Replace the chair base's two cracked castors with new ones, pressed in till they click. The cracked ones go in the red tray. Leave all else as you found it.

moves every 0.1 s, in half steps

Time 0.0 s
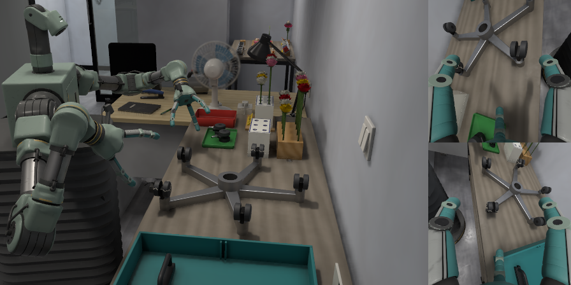C522 R448624524547562563577506437142t500418647i571541647m429541647e396649463 L483643647530568433409500459142t500582647i571459647m429459647e410628722

R497498500 L497498500
B501503500
B504511499
B507522498
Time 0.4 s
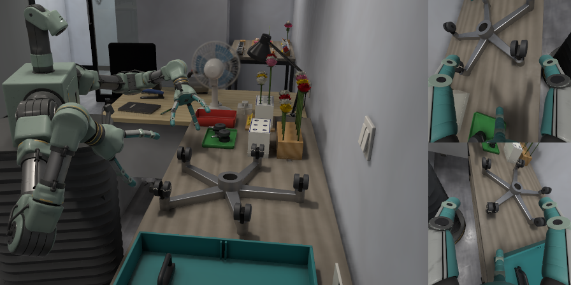C522 R448624525547562563577506436142t500418647i571541647m429541647e397649465 L483643648530569434409500459142t500582647i571459647m429459647e411628724

B511533498
B514542497
B516550497
B518557496
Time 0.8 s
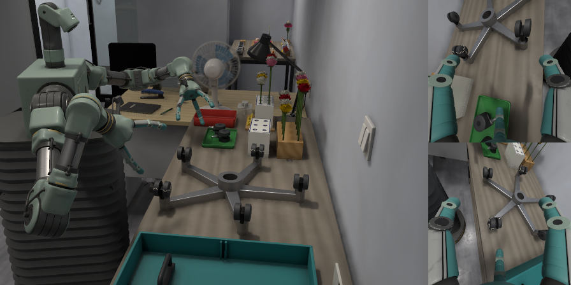C522 R451624546547562562576506436142t500418647i571541647m429541647e399648482 L487644668529568433409500459142t500582647i571459647m429459647e415628741

B520561496
B521563495
B521563496
B520562496
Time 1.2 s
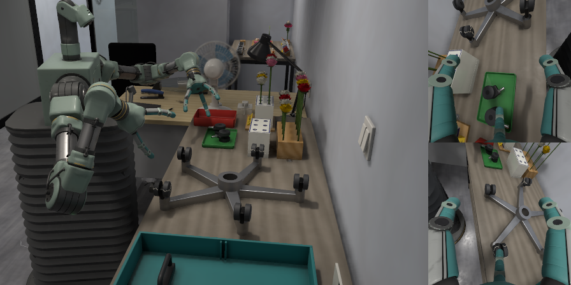C522 R456624573548562561576506435142t500418647i571541647m429541647e402649510 L493644694528568433408500461142t500582647i571459647m429459647e422628768

B519558496
B517552496
B515545497
B512536497
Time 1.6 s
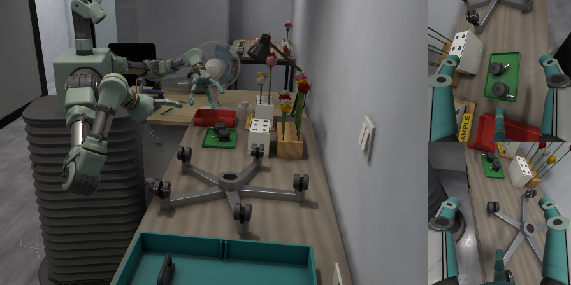C522 R459624594549563561575505434142t500418647i571541647m429541647e406649533 L498644716528568432408499462142t500582647i571459647m429459647e428628791

B508526498
B505515499
hold
hold
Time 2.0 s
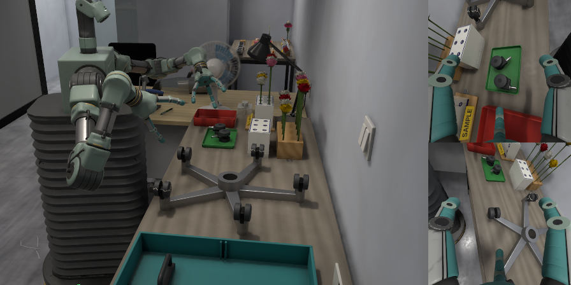C522 R460624599549563561575506434142t500418647i571541647m429541647e406649540 L500644721527568432407500462142t500582647i571459647m429459647e430628799

hold
hold
hold
R494504482t500502500i498499500m502499500 L497502482499498502500t500497500i498501500m502501500
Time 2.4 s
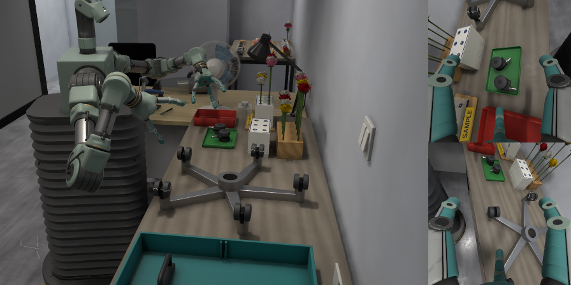C522 R460624599549562561575506434142t500418647i571541647m429541647e407649540 L500643720528568432407500462142t500582647i571459647m429459647e430628798

R487512453499502502500t500511500i491495500m509495500 L497504453500498503500t500489500i490506500m510506500
R474516416493510505500t500512500i490494500m510494500 L498506415500496506500t500488500i490506500m510506500
R465514392488522508500t500510500i491495500m509495500 L502506389501494508500t500490500i490505500m510506500
R457510377483532511500t500507499i491495499m509495499 L503508372499492510500t500493500i491505500m509505500
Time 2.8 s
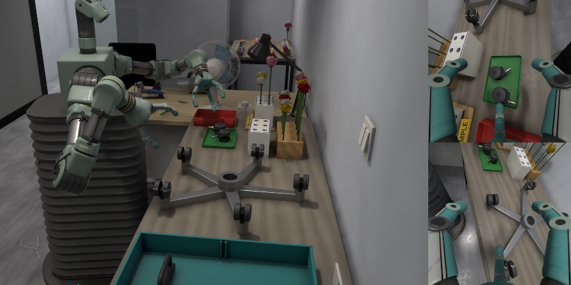C522 R457627585552566555570505428122t500431647i560534647m440534647e397650539 L500645706526569433409496460121t500569647i559466647m441466647e436630793

R454506375478536513500t500506500i491495500m509495500 L504510368501492511500t500494500i490506500m510506500
R455508379477540515500t500505500i491495500m509495500e418466486 L505510366501492511500t500495500i491506500m510505500
R459512387477542515500t500506500i490494500m510494500e417464490 L507508367501490511500t500494500i491506500m509505500
R470526396477544512500t500507500i490494500m510494500e418472499 L507508365501490511500t500493500i490506500m510506500
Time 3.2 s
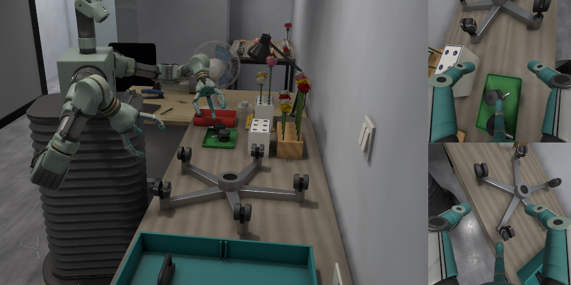C522 R450630564556576534551500414099t500439647i548528647m452528647e382645537 L502647683525571435411490455099t500561647i548473647m452472647e450631778

R483540408477544512500t500508500i490494500m510494500 L505508366499490510500t500492500i490505500m510506500
R502564426477542509500t500508500i496498500m504498500 L504508365499490510500t500492500i490505500m510506500e558508381
R517580446481538507500t500508500i496498500m504498500 L501508365501490511500t500492500i490506500m510506500e550506378
R526580469483528504500t500508500i497498500m503498500 L501508365501490511500t500492500i496503500m504503500
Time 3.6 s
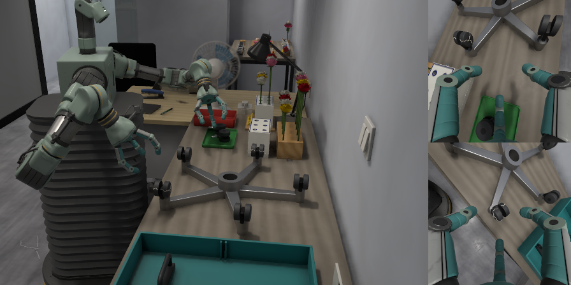C522 R451641551557581511530492405082t500449647i541524647m459524647e372644539 L503649660524573436415484450074t500551647i536479647m464479647e460632759

R524564487490520502500t500499500i499499500m501499500 L497508367501488511500t500492500i495503500m505503500
R515538497t500508499i485491497m515491497 L492508366500488513500t500489500
Rt500503500i499499500m501499500 L490508366500488513500t500496499i493504498m507504498
Rt500510499i491495498m509495498 L484510367500488513500t500484496i478512492m521512492e514498368
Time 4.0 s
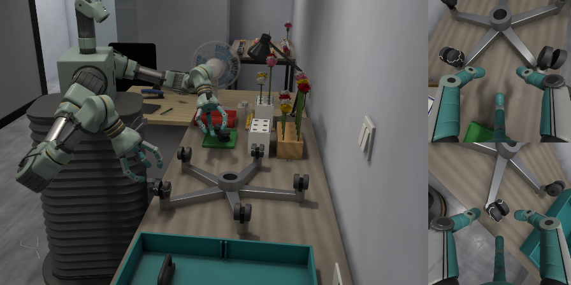C522 R454648549557582505524489404067t500454646i534519646m466519646e370648541 L503651638522575438420478445059t500542646i531482646m469483646e466631738

R497498503498500499500t500501500i506504501m494504501 L481512367501488511500t500497499i497502499m503501499e505498366
L474514369501488514500t500498501i506497502m494496502
L470516371501486514500e495480376
R499496502 L464520378501488514500e494464388
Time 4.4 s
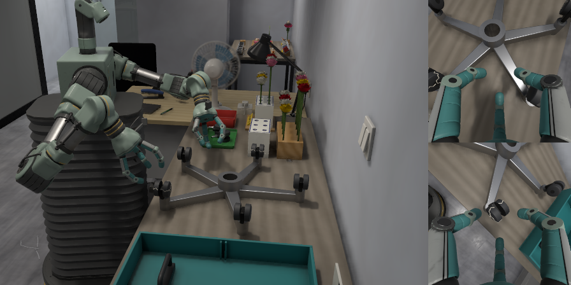C522 R454648549557582504524488404073t500455646i538522647m462522647e370648541 L500654615520578440426472439057t500538647i532482647m468482647e467630717

L460524388501488511500e491462401
L464528415m499500500e490472424
L471528444
L483520473
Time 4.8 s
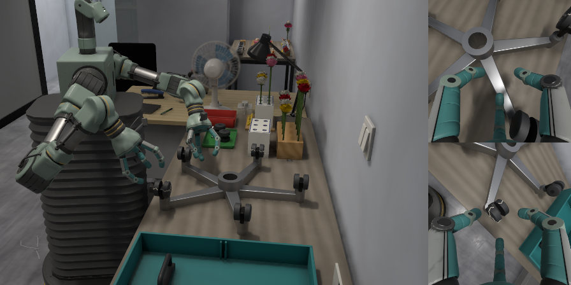C522 R454648549557582504524488404073t500455646i539523647m461523647e370648541 L495659601519579442430469435059t500538647i533481647m467481647e466625703

hold
R497496503
hold
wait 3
L496496502
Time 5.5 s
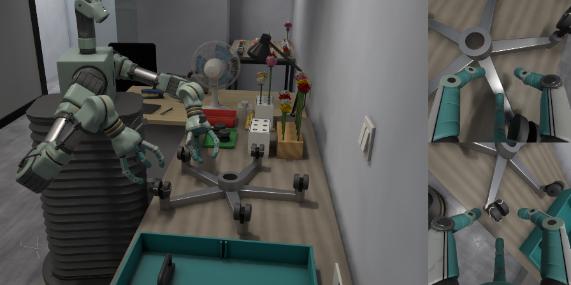C522 R454648549557582504524488404073t500455646i539523647m461523647e370648541 L494660600519579441430469436059t500538647i533481647m467481647e465626702

R496494502 L495494503
hold
hold
hold
hold
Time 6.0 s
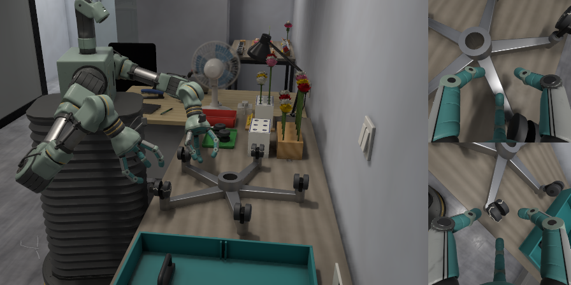C522 R454647549557582504524488404073t500455646i539523647m461523647e370648541 L494660600519579441430469436059t500538647i533481647m467481647e466626702

R505512504 L498514506
R515528504 L498532509
R526546506 L498544509
R532556506t500504500i496498500m504498500 L498544506
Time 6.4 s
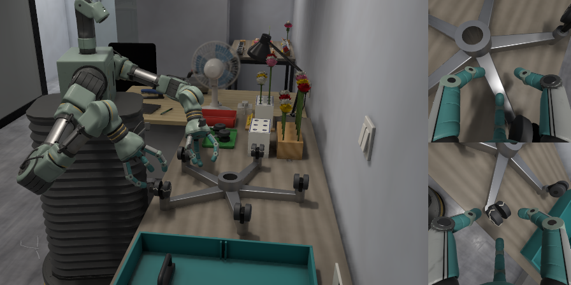C522 R457653550557582504524488404073t500455646i539523647m461523647e370650542 L494665601519579441430469436059t500538647i533481647m467481647e465628703

R532558506t500505500i496497500m504497500 L499538504
R526554503i496497500m504497500e500518513 L497532503
R520542504t500501500i499499500m501499500 L497520503
R515532504t500508498i489494497m511494497
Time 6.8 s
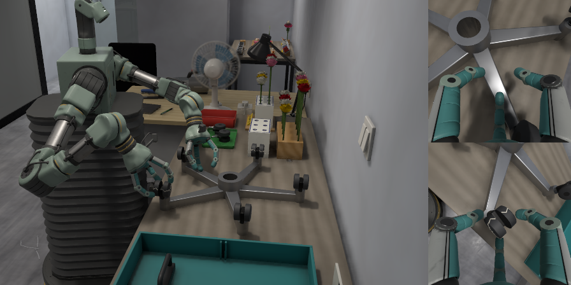C522 R462662550557582504524488404064t500460646i535520647m465520647e371653544 L494670601519579441430469436056t500538647i533481647m471483645e464632704

R509520502t500502500i498499500m502499500 Lm496498501
Rt500508499i490494498m510494498 Lm495497502
Rt500498501i500500501m499500501 Lm493496502
Rt500502501i501501501
Rt500503501 Lm491495503
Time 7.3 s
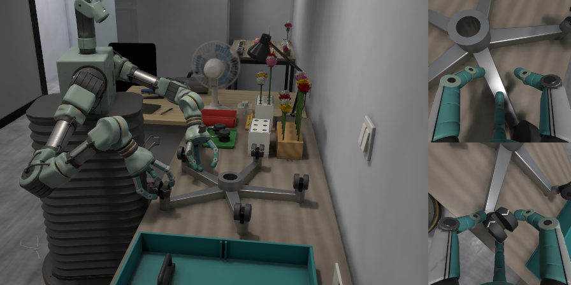C522 R463664550557582504524488404058t500464646i533519647m468518647e371655545 L494670601519579442430469436056t500538647i533481647m472484645e464632703

Ri500501500 Lm490494503
Rt500505500 Lm489494503
R499496502t500505500 Lm488493503
Rt500506498i491494498m509495498 Lm488493503
Rt500518492i475485490m524486490 Lm487492503
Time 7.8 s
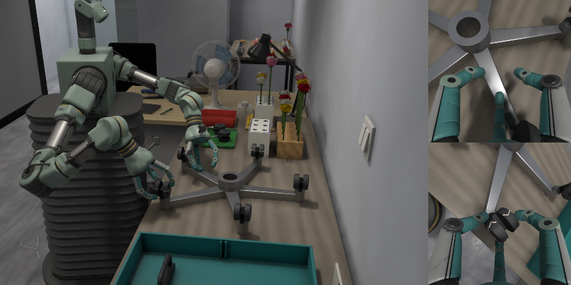C522 R463664551557582504524488404053t500470647i532519647m469518647e371655545 L494670601519579441430469436056t500538647i533481647m471483646e464632703

Rt500529486i463478480m536479480 Lm486492503
R499494502t500531484i461477477m538478477
R497484500 Lm485491502
R496472502i463478478m537478478 Lm485491502
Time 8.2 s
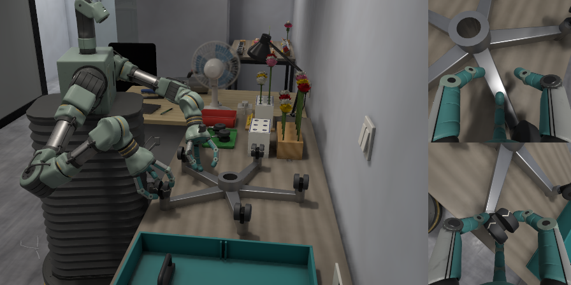C522 R463664551557582504524488404049t500471646i530518646m470517646e371655545 L494670601519579442430469436057t500538647i533481647m470483646e464632703

R496460502 Lm484490502
R496456502i464479479 Lm484490502
R499462502 Lm483490502
R499466502 Lm482490502
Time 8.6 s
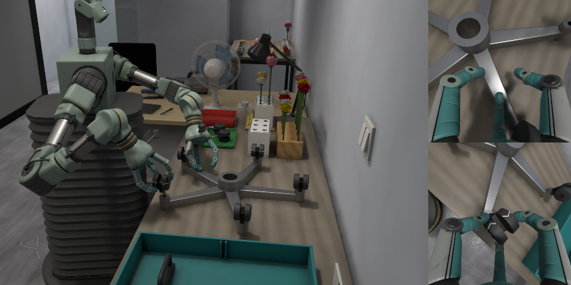C522 R462658550557582504524488404049t500472646i529518646m470517646e372651542 L494670601519579441430470436057t500538647i533481647m470482646e464632703

R499474502
Lm481490502
hold
Lm480489502
hold
Lm479489502
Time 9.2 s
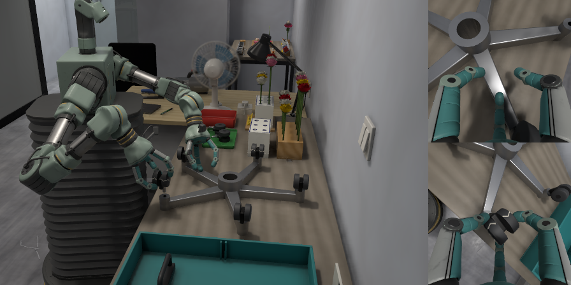C522 R462655550557582504524488404049t500472646i529518646m470517646e373649541 L494669601519579441430469436058t500538647i533481647m470482646e464632703

L499496504m479488502
Rt500529485i465478479m536477478 L499474504
R502486507503500503500 L500450506m479488501
R510468516509502505500 L505430509
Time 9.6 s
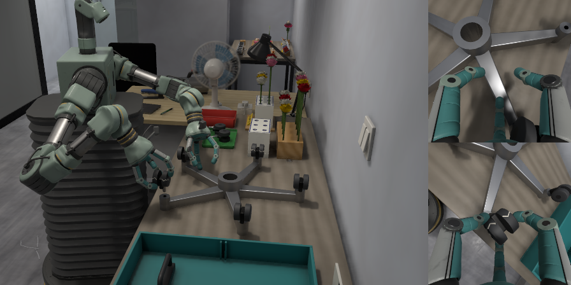C522 R463655551557582505524489404049t500471646i529518645m470517646e373649541 L494665601519579442430469435071t500538647i533481647m452473648e465629703

R525452539515504507500 L521420525m495497499
R543444567519504511500e592450462 L542422553m512507499
R556444592521504512500 L557434582m517510499
R563450608520504514500 L562444604503498500500e519470574
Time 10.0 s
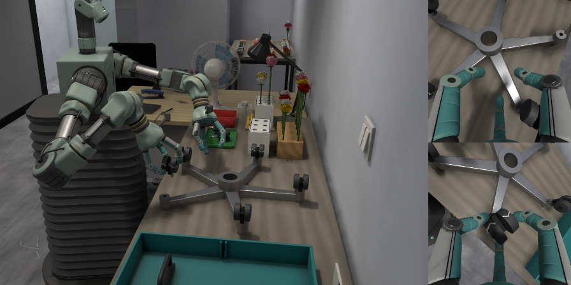C522 R470647562552585513522501403049t500471646i529518645m470517646e386641535 L501653610519579442430469435064t500538647i533481647m462478647e468621709

R562458612518504513500 L554456613508496499500m508505499
R558464608515504510500 L540464614514494496500
R550470599515504507500 L528470607517494496500
R537478578513504506500e558416486 L515478585517494496500m501500500
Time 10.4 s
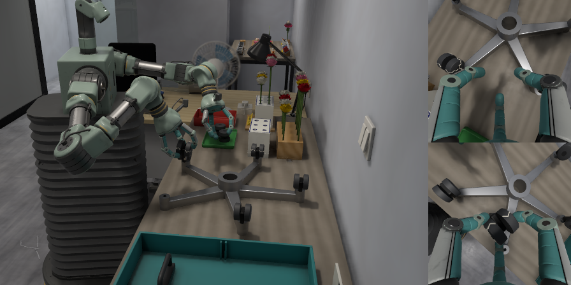C522 R480641580546587518519510402049t500471646i529518645m470517646e404627531 L508648629523583448432475431060t500538647i533481647m467481646e471615723

R526486559e539426491 L507484563513496497500
R520490545507500504500e526436493 L503488549510496498500
R516490540507500504500i466477480m536477478e530456499 L501488543508496499500
R518490538 L502490544507496498500
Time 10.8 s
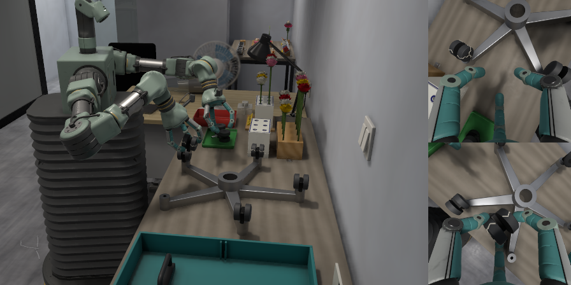C522 R484640588544587522518515403049t500471646i529517645m470517646e410615530 L509646637525585454433480428059t500538647i533481647m467481647e471611729

R516490540506502502500 L501492543507498498500
R522490552507502504500e579546530 L501488558510496498500
R532486574510502506500e614568551 L496484580515496497500
R541482597512502507500e640562570 L492482603518492497500
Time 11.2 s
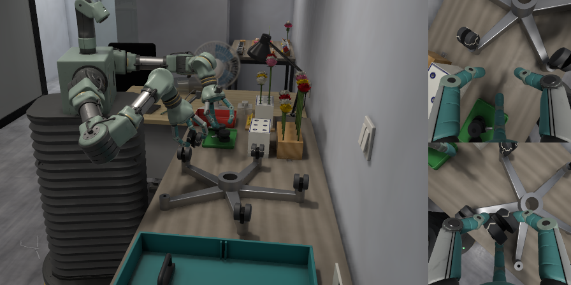C522 R488639597542587525516520403049t500471646i529517646m470517646e422620534 L509645648527588460434486426059t500538647i533481647m467481647e471608736

R549480616511502509500e648542579 L486480619519492495500
R551480626511502509500e644524590 L480480630522492495500
R550480630512504510500e633516596 L473480634522492495500
R547480631512504510500e621508599 L469480633522492495500
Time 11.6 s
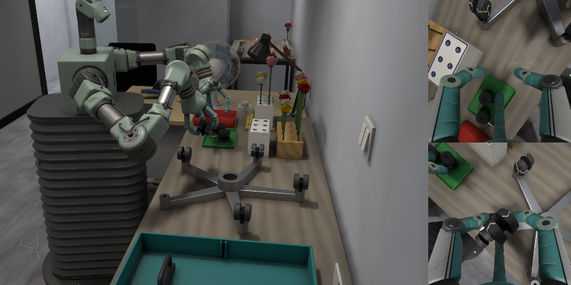C522 R496636618537588530513528405049t500471646i529517646m470517646e446625548 L506642670531591472438497422059t500538647i533481647m467481647e468601750

R544484631515504510500 L463482631522490495500
R541486631514504512500 L460482631522490495500
R539488634514504512500m536476478 L456484630521492497500
R536488635512504510500 L453484630521492497500e454468586
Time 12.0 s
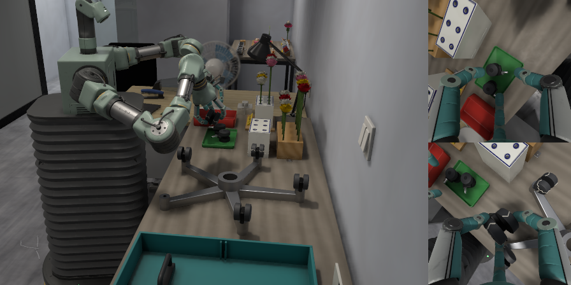C522 R503635640531588536508536407049t500471646i529517645m470517646e462626565 L500639692535593485442509419059t500538647i533481647m467481647e462594766

R535492636512504510500 L449484629521492497500e449474585
R532492636512504510500 L447484628519492495500
R529494637514504512500e554496613 L446484627518492497500
R525496636514504512500e546484604 L444486626518492497500
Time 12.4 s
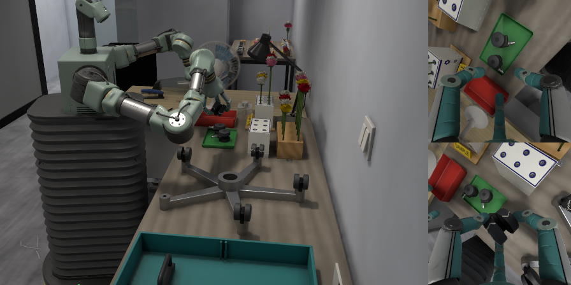C522 R509634663526587542503542409049t500471646i529517645m470517646e473625584 L491637713537593497446519418059t500538647i533481647m467481647e452589781

R522498636513504513500e539472593 L443486624518492497500
R518498635513504513500e534476596 L441486623519492495500
R513500637513504513500e528486604 L440484622519492495500
R511502637514502512500e522490607 L440484622518492497500
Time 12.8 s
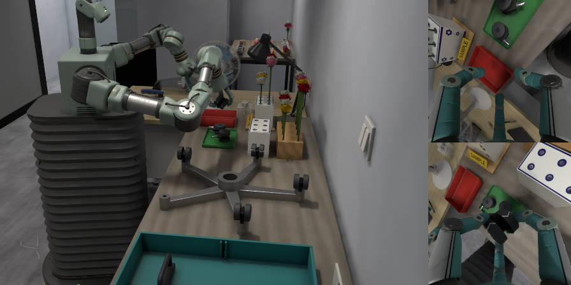C522 R511634686520586547498548412049t500471646i529517645m470517646e479621601 L481635735540591509451529418059t500538647i533481647m467481647e438585794

R508504637512502510500e517490611 L438486620518492497500
R503508636511504512500e510496616 L437486622518492497500
R496510635513504513500e502508619 L437486619518494497500
R492512634513504513500i467477481e497502615 L438484620518494497500
